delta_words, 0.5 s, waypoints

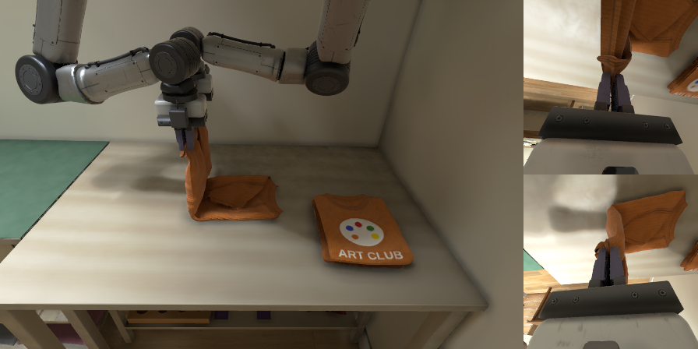R -166 301 695, 0 100 0, 100 0 6, 4. L -159 301 548, -1 100 0, 100 1 5, 7. Base. Camera 1308, 2 57 82, 100 -3 0

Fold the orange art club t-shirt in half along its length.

R left 29 down 19 near 2 tipaway 0 open 2 L left 29 down 20 near 2 close 7 B500500500
